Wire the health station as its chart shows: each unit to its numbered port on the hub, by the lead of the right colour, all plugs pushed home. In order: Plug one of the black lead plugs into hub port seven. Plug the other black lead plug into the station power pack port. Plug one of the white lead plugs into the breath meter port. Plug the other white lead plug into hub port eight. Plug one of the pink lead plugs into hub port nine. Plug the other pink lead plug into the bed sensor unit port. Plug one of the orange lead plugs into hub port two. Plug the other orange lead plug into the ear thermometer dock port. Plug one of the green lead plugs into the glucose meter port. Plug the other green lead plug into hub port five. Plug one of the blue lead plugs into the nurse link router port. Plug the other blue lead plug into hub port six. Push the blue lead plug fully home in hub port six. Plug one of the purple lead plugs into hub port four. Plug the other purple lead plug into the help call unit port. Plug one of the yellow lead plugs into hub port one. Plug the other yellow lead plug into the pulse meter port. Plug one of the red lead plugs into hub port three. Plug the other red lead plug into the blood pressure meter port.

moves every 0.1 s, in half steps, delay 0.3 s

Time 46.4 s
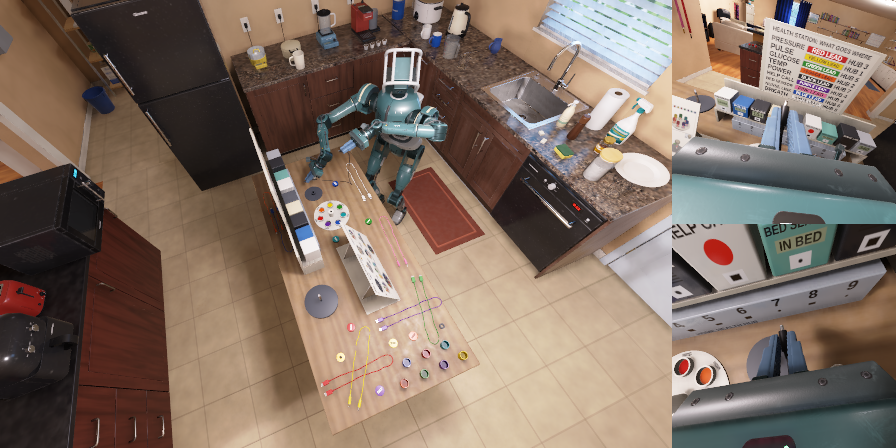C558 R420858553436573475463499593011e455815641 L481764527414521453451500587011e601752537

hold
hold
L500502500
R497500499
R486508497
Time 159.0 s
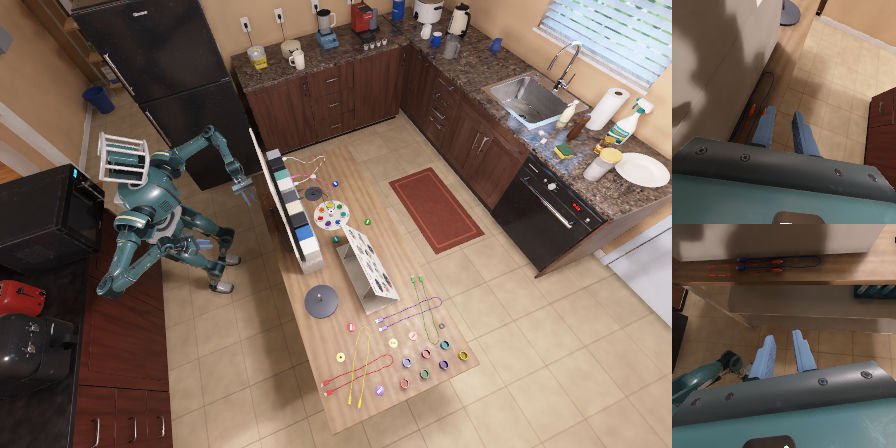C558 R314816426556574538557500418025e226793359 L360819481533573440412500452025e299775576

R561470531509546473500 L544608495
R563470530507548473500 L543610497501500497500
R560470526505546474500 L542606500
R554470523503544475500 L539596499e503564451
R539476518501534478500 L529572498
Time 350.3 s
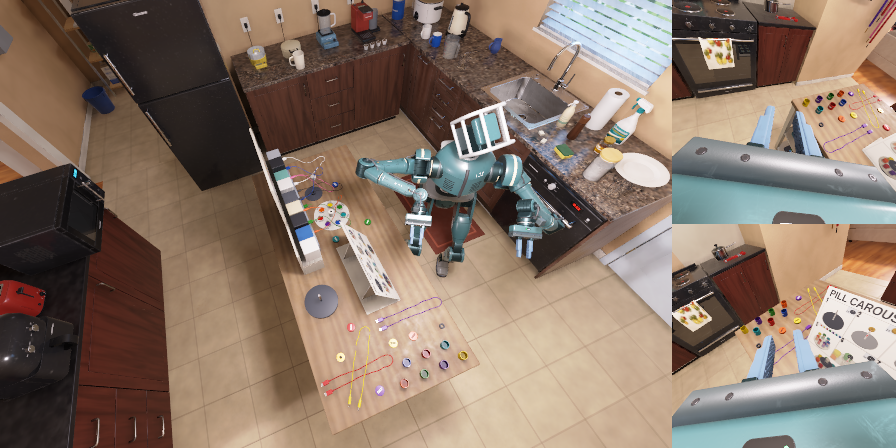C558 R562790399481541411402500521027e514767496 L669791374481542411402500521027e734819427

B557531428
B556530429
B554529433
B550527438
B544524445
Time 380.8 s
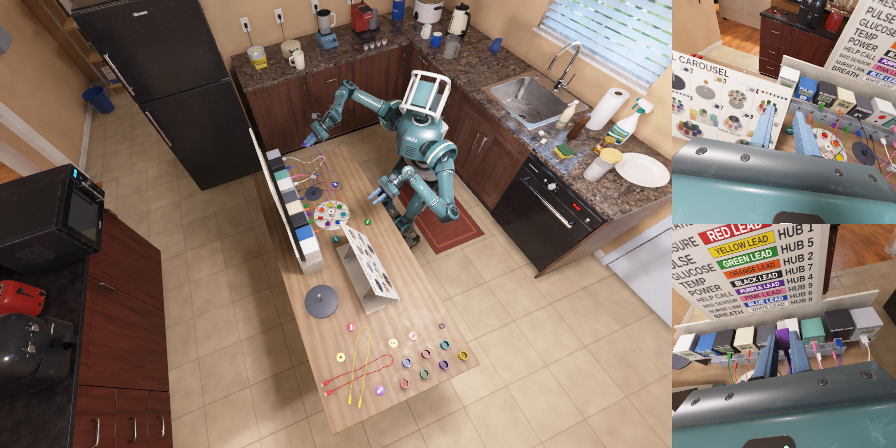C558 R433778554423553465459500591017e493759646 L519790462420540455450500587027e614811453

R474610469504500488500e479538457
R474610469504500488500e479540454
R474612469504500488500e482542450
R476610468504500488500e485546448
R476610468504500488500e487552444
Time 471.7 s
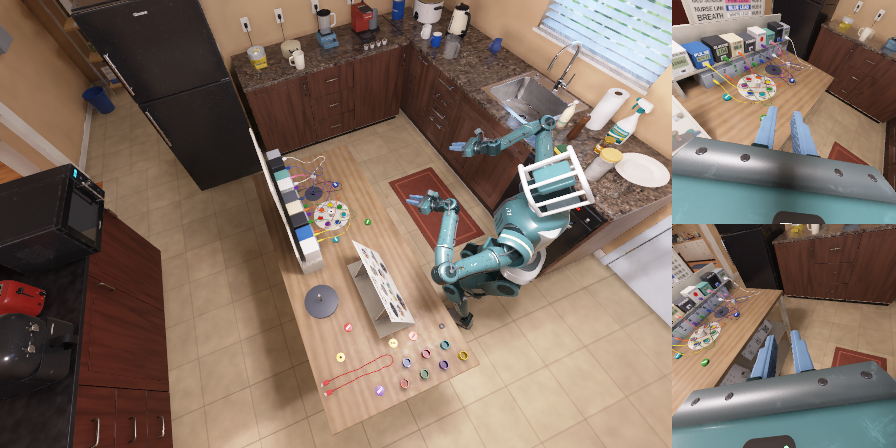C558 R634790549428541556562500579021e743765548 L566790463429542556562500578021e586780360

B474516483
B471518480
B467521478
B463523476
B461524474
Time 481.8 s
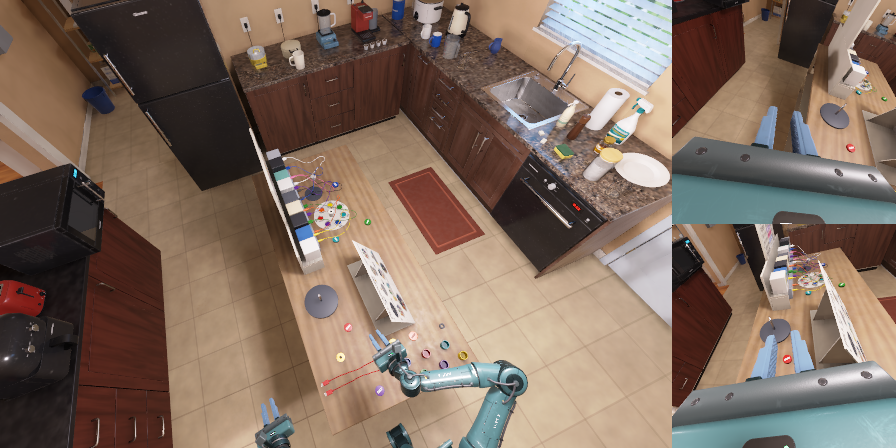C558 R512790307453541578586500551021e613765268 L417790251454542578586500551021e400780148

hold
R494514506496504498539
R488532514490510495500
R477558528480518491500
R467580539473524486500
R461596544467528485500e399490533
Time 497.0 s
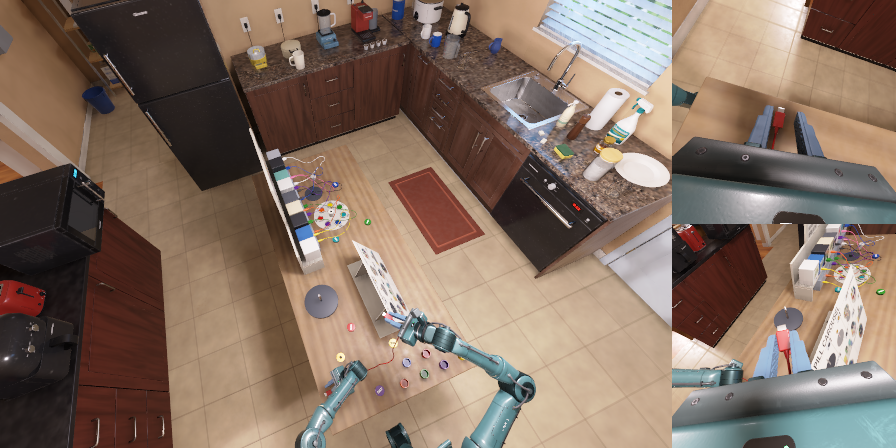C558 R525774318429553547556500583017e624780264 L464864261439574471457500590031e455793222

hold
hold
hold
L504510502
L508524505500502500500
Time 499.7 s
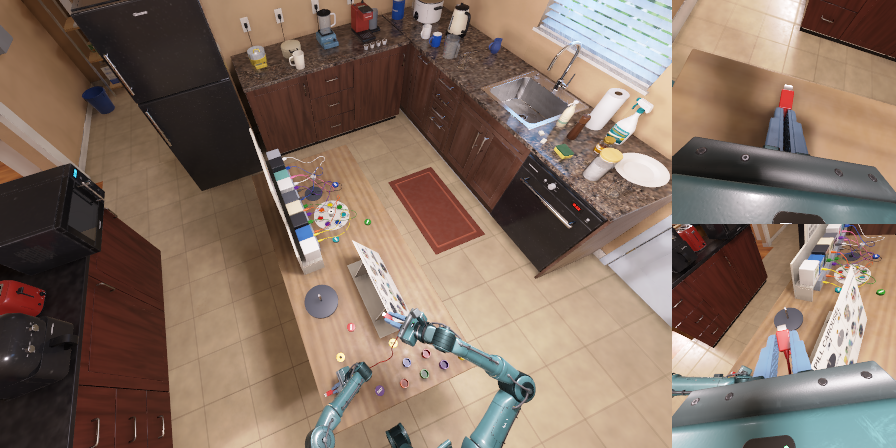C558 R525774318429553547556500583017e624780264 L468876263439574473459500591005e462803223

hold
L500502496
hold
hold
hold
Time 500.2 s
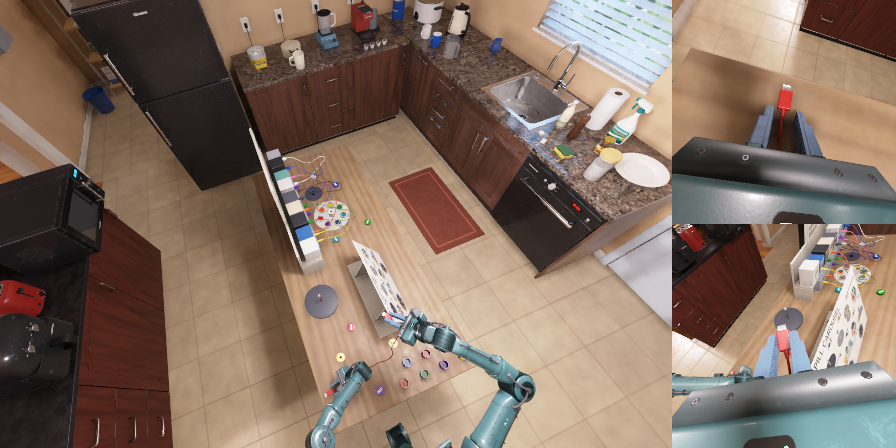C558 R525774318429553547556500583017e624780264 L468876264439574473459500591031e462803223

hold
L496500498
L492496495
L483496492
L478498490e480486498
L480500491
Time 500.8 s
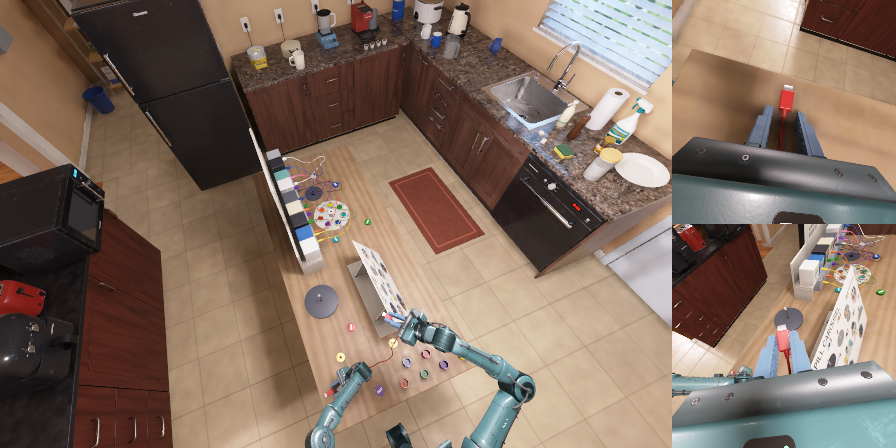C558 R525774318429553547556500583017e624780264 L468876263439574473460500591032e461802223

L485502495
L492504498
L497504499
hold
hold
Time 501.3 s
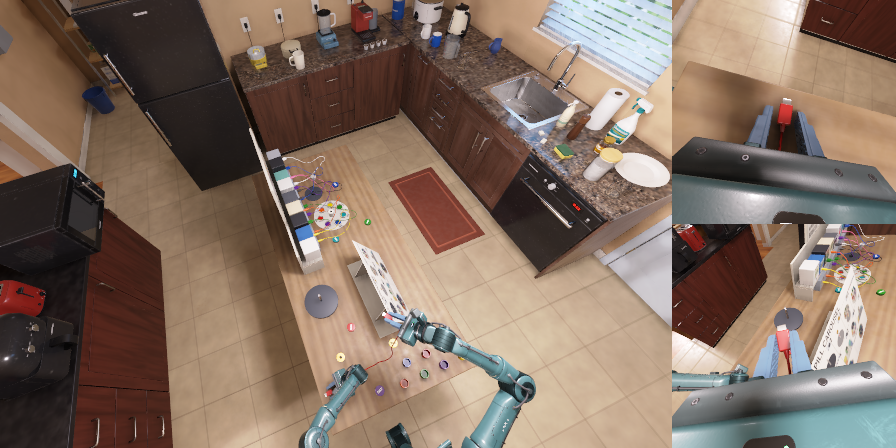C558 R525774318429553547556500583017e624780264 L463876261439574473459500591032e457800222

L500502500500500500469
hold
hold
hold
hold
hold
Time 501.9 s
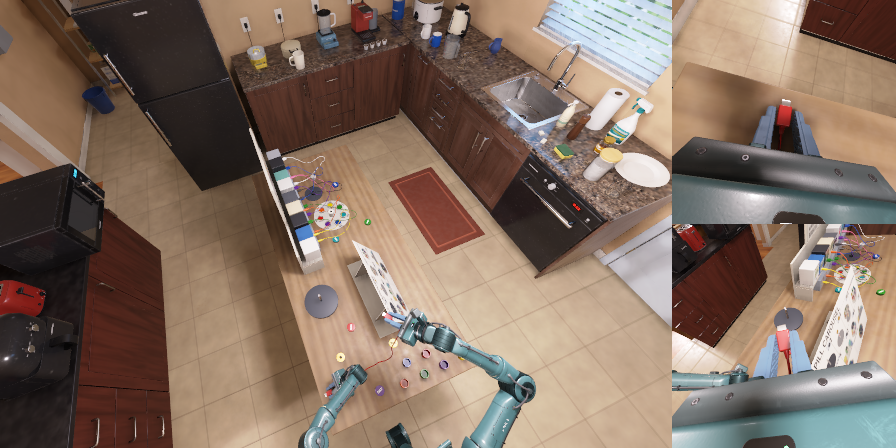C558 R525774318429553547556500583017e624780264 L463876261439574473459500591018e457800222

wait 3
R500498500 L500472500
R497490499500502500500 L498438504
R490456492501510502500 L494414520
R483424487502516503500 L487406533500502500500
R479426485504518502500 L476404531499510503500e497440499
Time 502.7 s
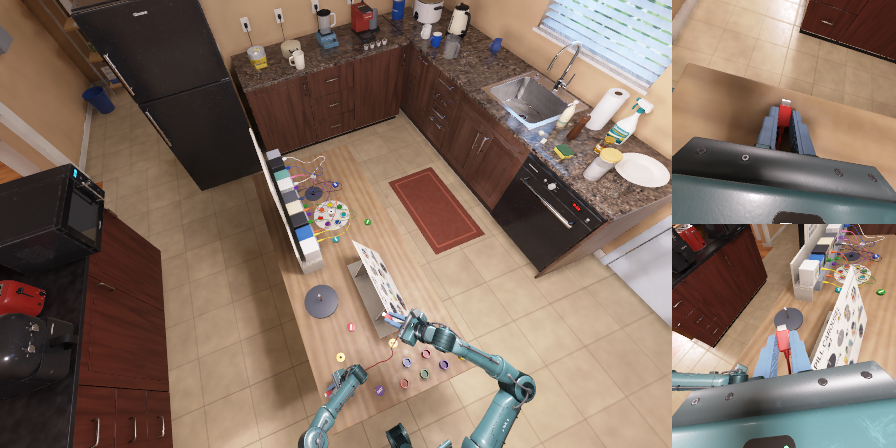C558 R525774318430553547556500583017e624780265 L463872261439574473460500591017e455796222

R481450484504518502500 L465410519499522505500e479432489
R484490486503516505500 L452416501497536511500e458426477
R486526488502514503500 L441418484497548514500e439418462
R487544489504512502500 L437418477498554515500
R487548489504512502500 L435416474499556517500
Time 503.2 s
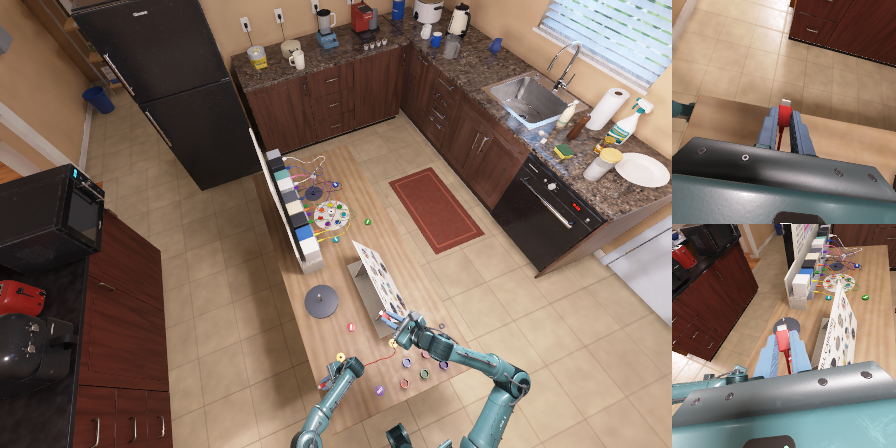C558 R520759315436550559567500574017e617772268 L456847267434573481471499596017e450779219

R486548488501512502500 L438416475500556516500
R486548488501512502500 L441418475502556515500e433426409
R487548489503512501500 L442420477504556514500e434434395
R488548488503512501500 L442418474507556515500e431448378
R488546488501512502500 L445420475508554514500e430470365
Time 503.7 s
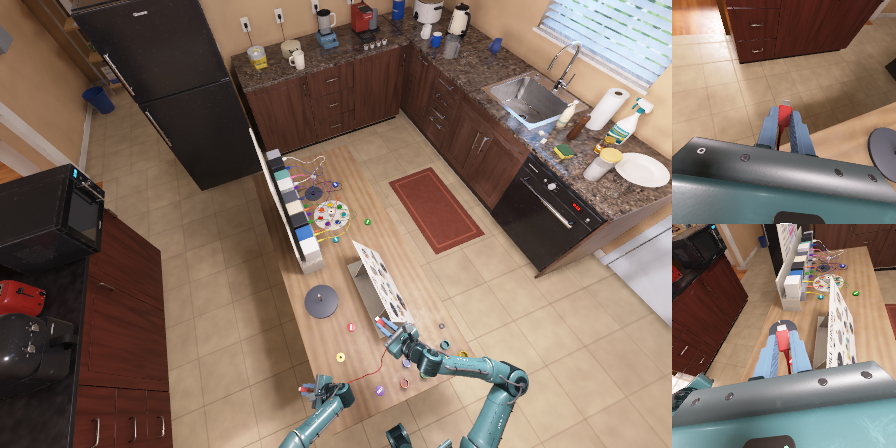C558 R517771312442547567576500565017e617775269 L439824261423561519524499597017e430757199

R487548489502512503500 L446418477508554514500e428490347
R487546489503512501500 L450420476509552511500e434514341
R489540490503510501500 L456428478511550510500e441546349
R493530492503508501500 L466448483509536506500e457558390
R495520496 L479468489507522503500
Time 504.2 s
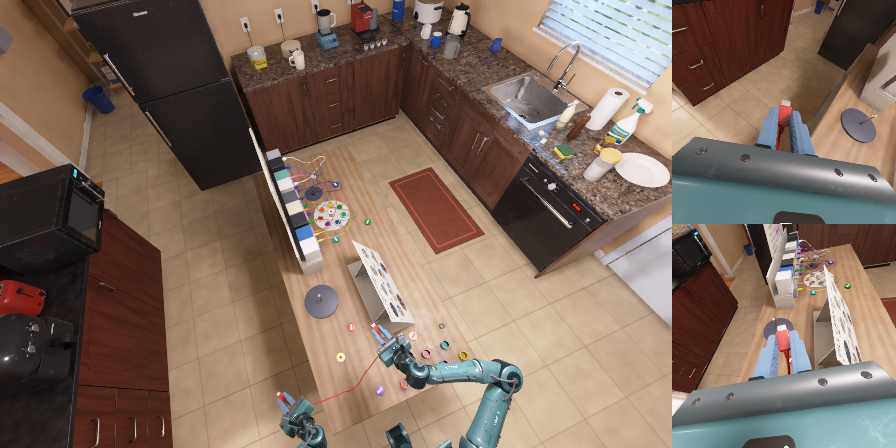C558 R513784309450544575583501556017e613777272 L423801254438549562571500571017e411751160

R499510498500502500500 L491484496504510502500
hold
R500500500 L498500501500500500500
hold
hold
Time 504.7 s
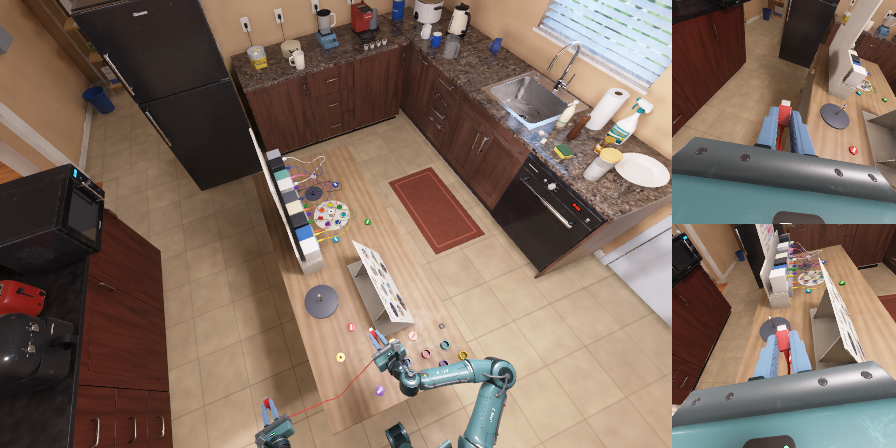C558 R512790307454542578586500551017e611778273 L417790251453542578586500551017e406760143

hold
B497498505
B493493514
B488488524
B483483533
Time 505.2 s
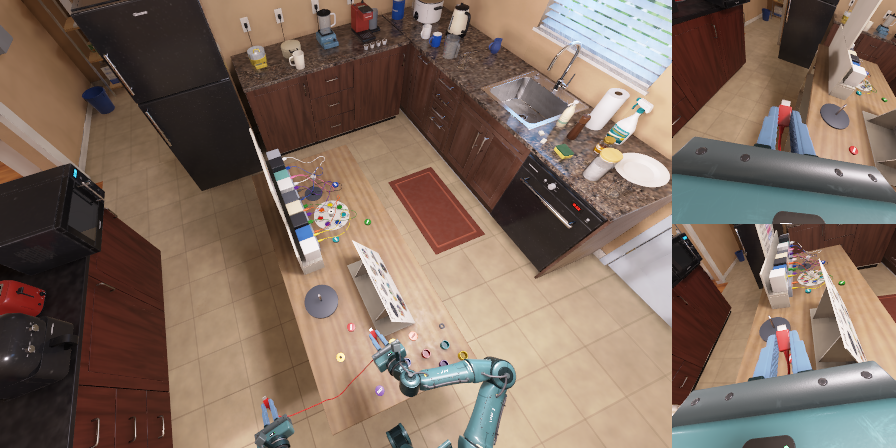C558 R511790307453542577586500552017e611778273 L417790250453542577585500552017e406760142

B478479542
B474474550
B471471557
B468468564
B466465568
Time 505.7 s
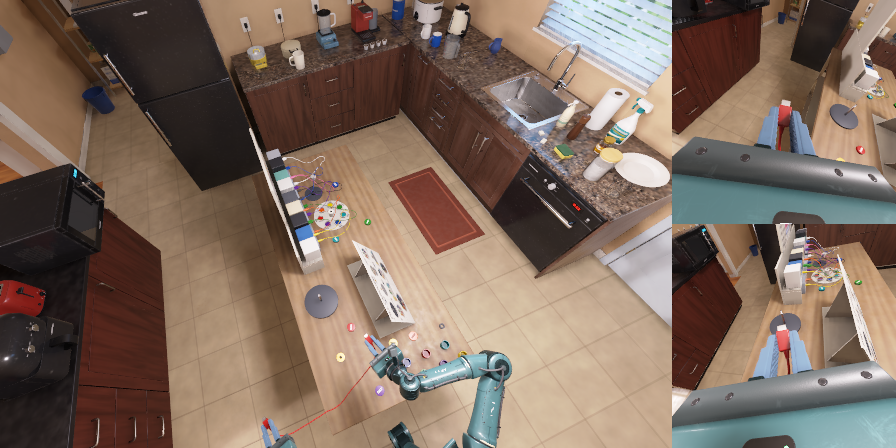C558 R506790299443542570578500563017e609778280 L420790230443542570578500563017e424760122

B465463571
B463462574
B463461575
B463461575
B464462573
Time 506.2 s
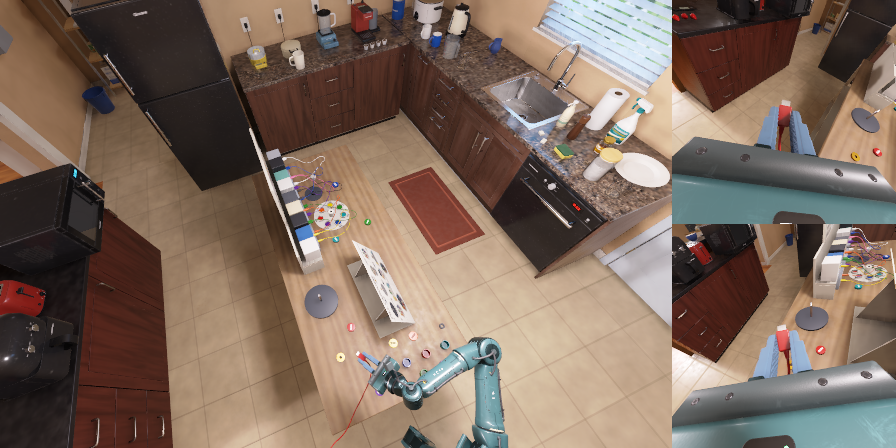C558 R498790283426542553558500581017e603778292 L434790194426542553558500581017e467760090

B464463572
B466465568
B469468562
B472472556
B476476549
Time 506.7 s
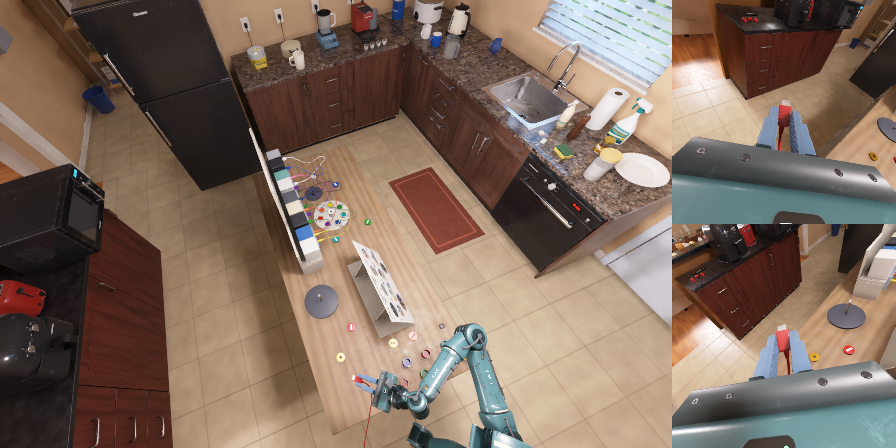C558 R496790265415542530533500594017e594778302 L459790161414542530533500594017e519760071

B480480541
L500500500 B484484531
B488489522
B493494513
B497498504
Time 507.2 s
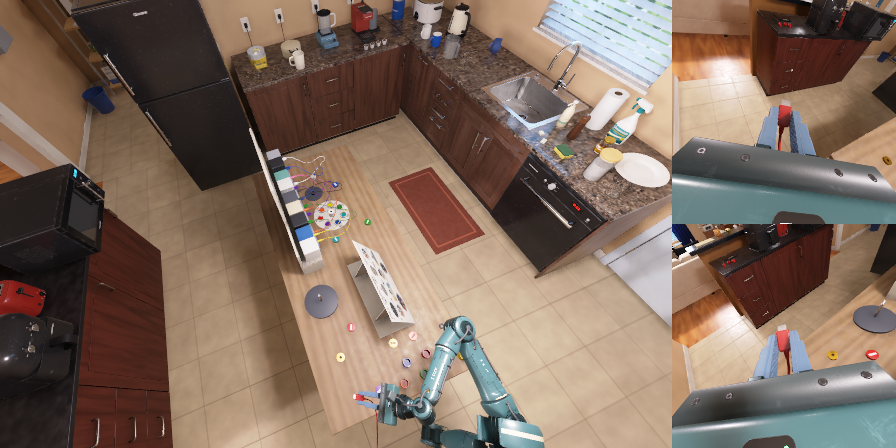C558 R496790254411542515516500599017e587778308 L479790145411542515516500599017e554760067

B495497498
B489493496
B482488495
B475484493
B468480491
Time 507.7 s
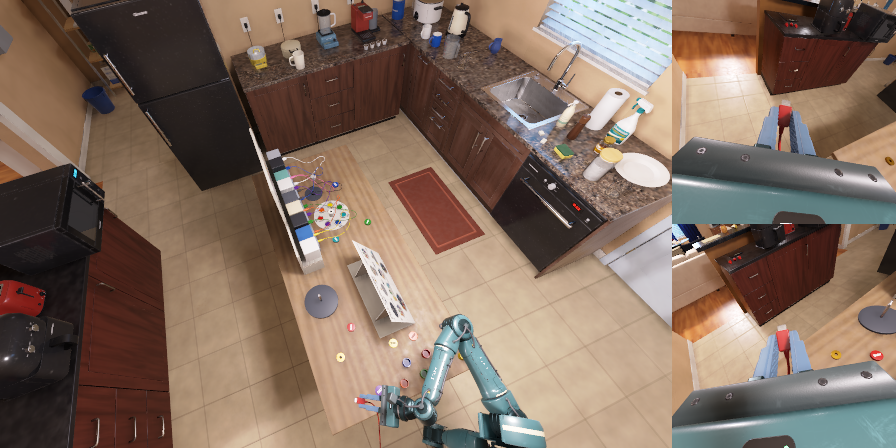C558 R499790253411543513515500599017e589778309 L483791145410543513514500599017e560760068

B463477489
B459474488
B454471486
B450468485
B447467484
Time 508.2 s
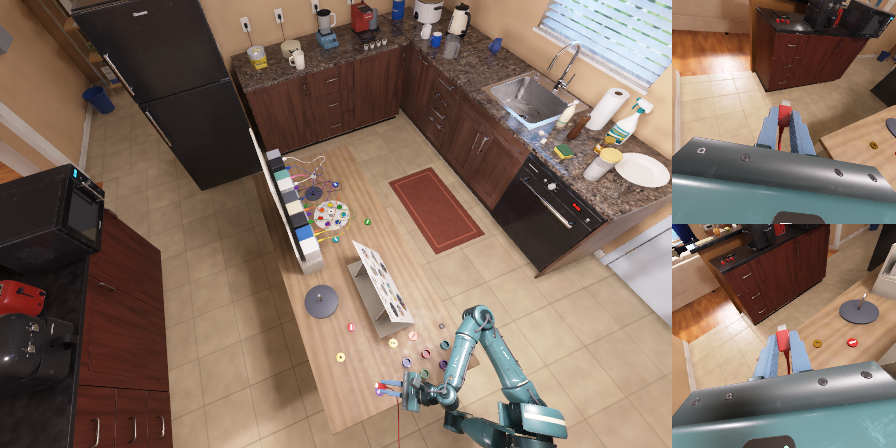C558 R522790267411542516518500598017e613778319 L502790158411542516518500598017e575760079

B444466483
B443465483
B443464483
B443464483
B442464483
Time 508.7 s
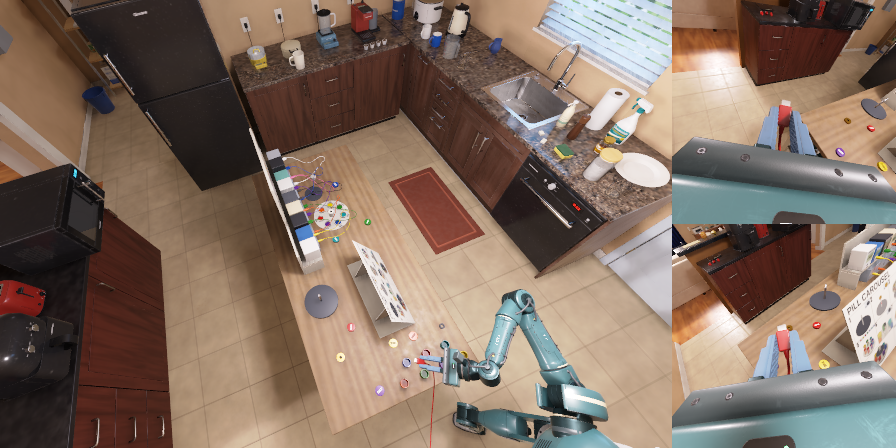C558 R560790286412542522524500597017e655778333 L533790180412542522524500597017e602760095

B444466483
B446467484
B449468484
B454471486
B457473487
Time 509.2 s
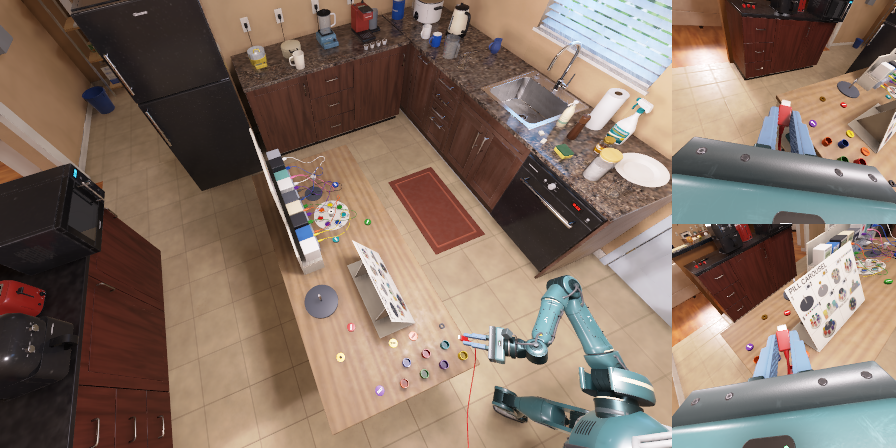C558 R602790304414542528531500595017e699778345 L568790200414542528530500595017e631760111

B462476489
B467479490
B474483492
B480487494
B486492496
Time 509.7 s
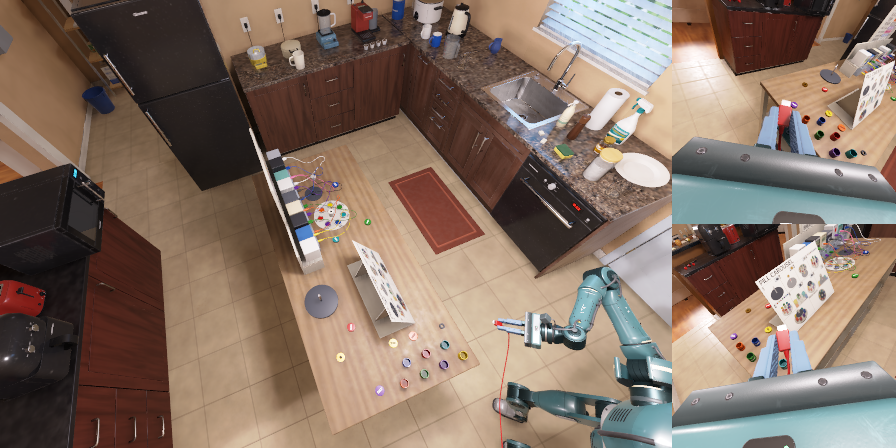C558 R633790316415542532535500594017e732778351 L594790213415542532535500594017e652760121

B493496498
B500497496
B507494488
B515488475
B522481462
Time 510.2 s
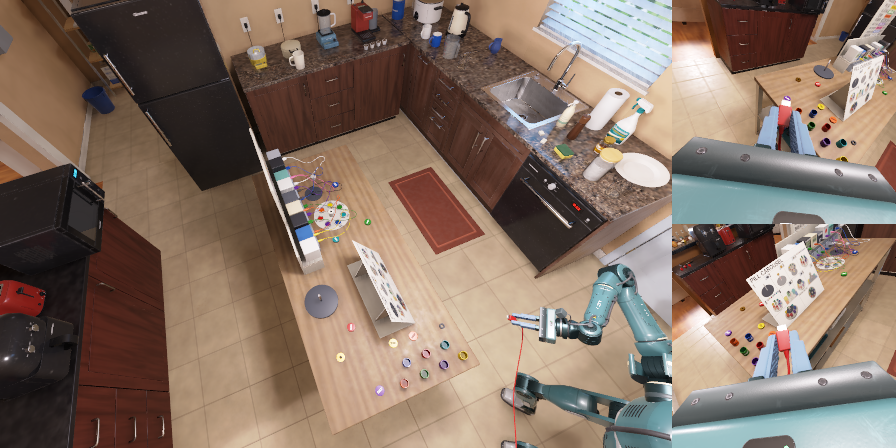C558 R642790319416542533537500593017e741778353 L601790217416542533537500593017e658760125

B529474451
B533470442
B537466435
B539464431
B540463430
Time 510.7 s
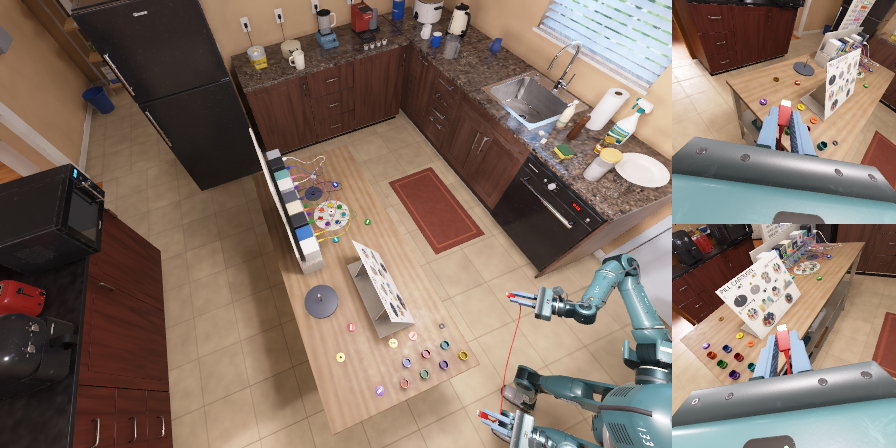C558 R651790349422542546551500586017e754778367 L595790255422542546551500586017e637760155

B539463430
B537466435
B534470441
B529475449
B523479459
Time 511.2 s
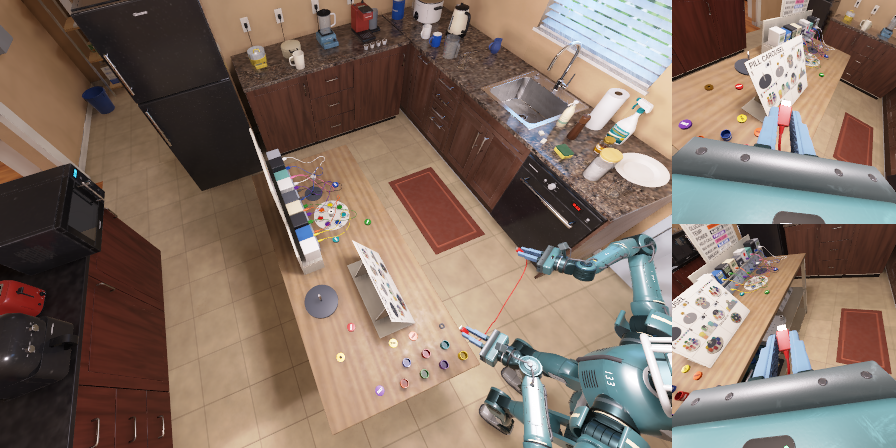C558 R678790397437542565572500570017e782778387 L599790321437542565571500570017e612760213

B516485471
B509492484
B504498496
B504498503
B510494505
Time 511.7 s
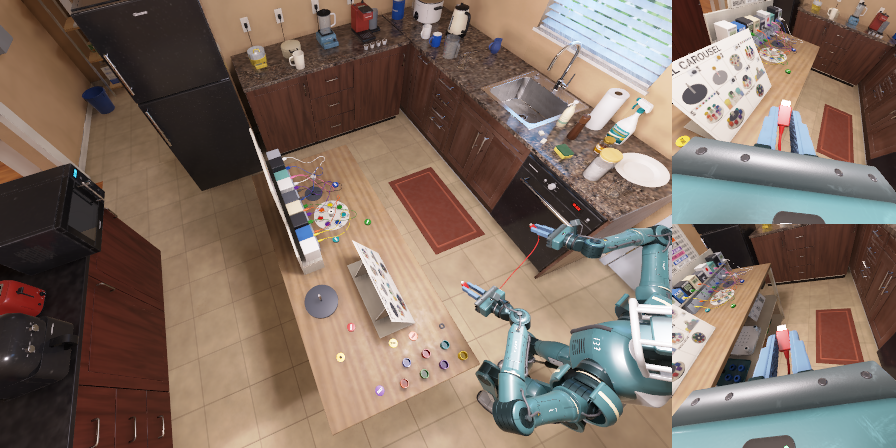C558 R697790419446543573581500559017e799778394 L608790354446542573580500559017e606760245

B517490507
B523486510
B528483512
B533480515
B538477517
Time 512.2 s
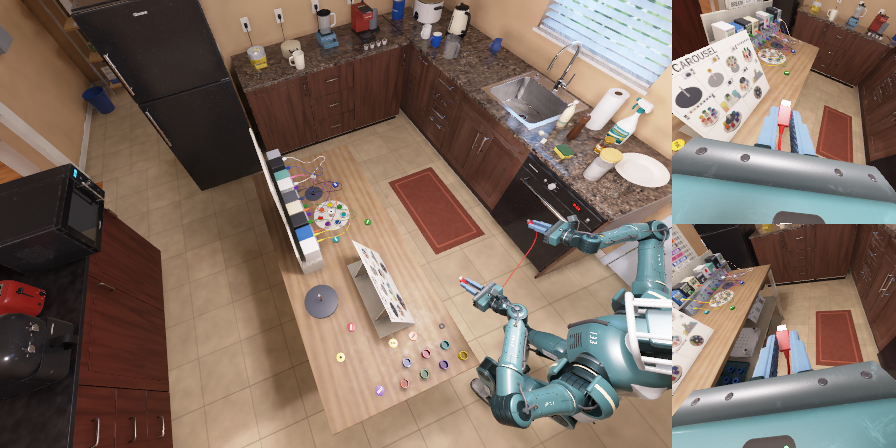C558 R692790425445542572579500561017e795778403 L605790358445542572579500561017e606760250

B542474519
B547472520
B550471522
B553469524
B556467525
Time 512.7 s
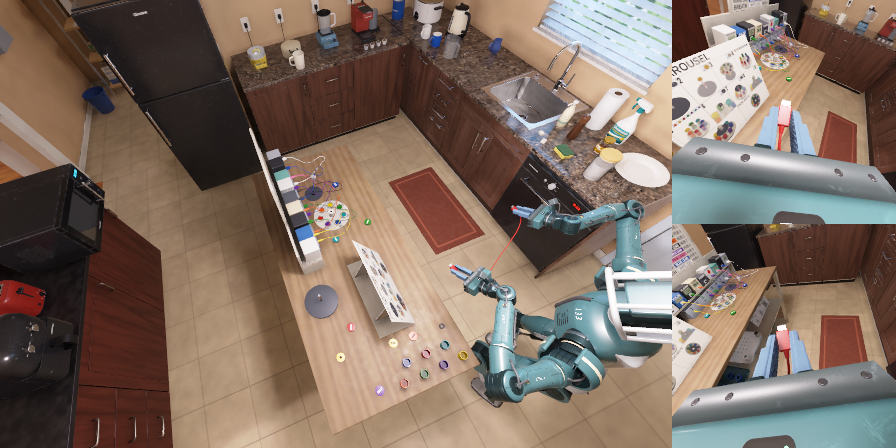C558 R680790448440542568575500566017e784778433 L597790375440542568575500566017e606760267

B558466526
B560465527
B560464527
B561464527
B561464527
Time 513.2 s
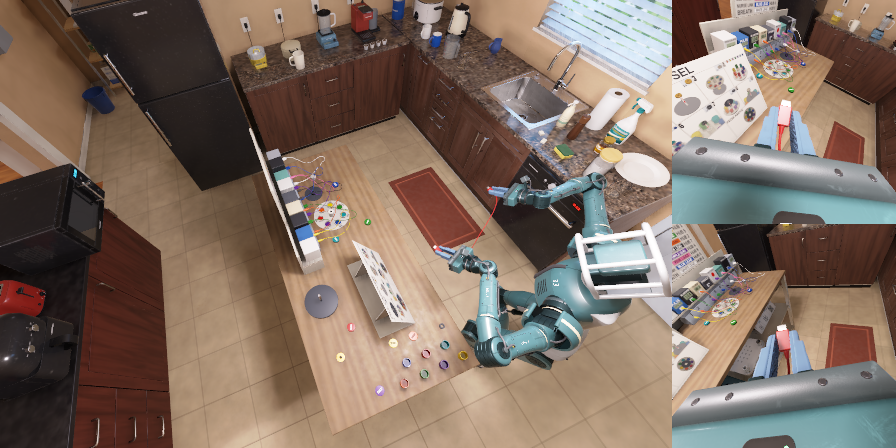C558 R659790478434542562568500573017e764778473 L584790398434542562568500573017e603760291

B560465527
B559465527
B557467526
B555468525
B552469523
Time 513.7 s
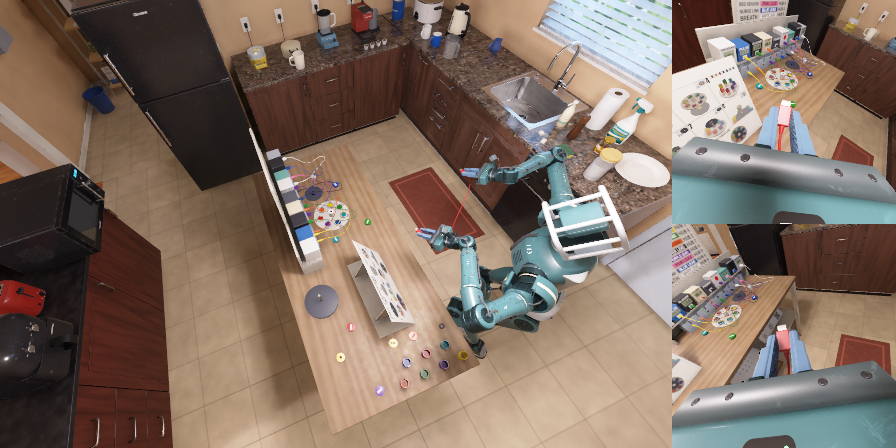C558 R633790509428543554560500580017e738778515 L567790421428542554560500580017e598760316

B548471521
B545473520
B541476518
B536478516
B531481514
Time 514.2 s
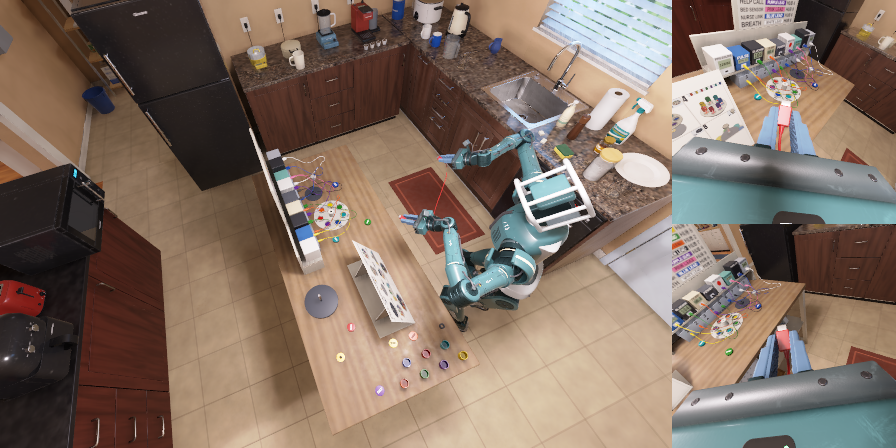C558 R610790532423542548553500585017e714778547 L552790439423542548553500585017e591760337

B525485512
B520488509
B514491507
B509495504
hold
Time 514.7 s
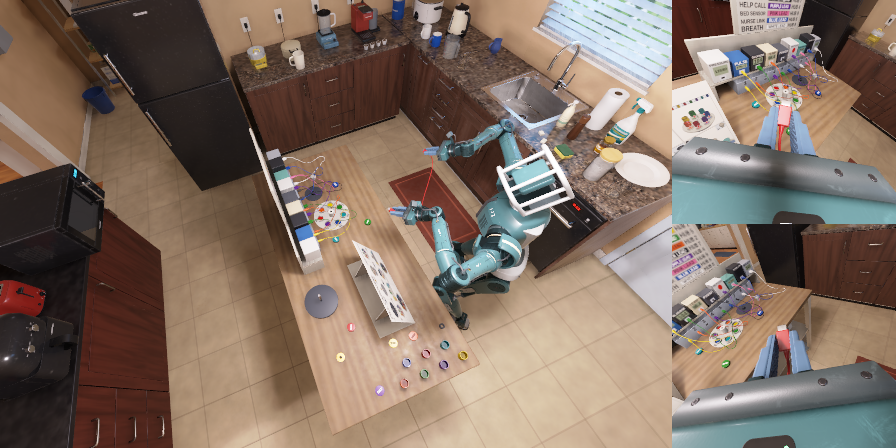C558 R595790544421543544548500587017e698778565 L542790448421542544548500588017e586760349

hold
hold
hold
hold
hold
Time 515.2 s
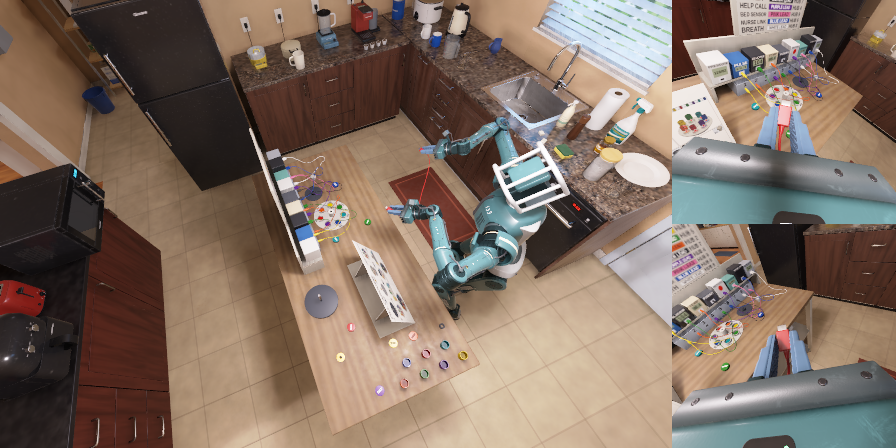C558 R593790545420542543548500588017e696778567 L540790449420542543548500588017e585760350

hold
hold
hold
hold
hold
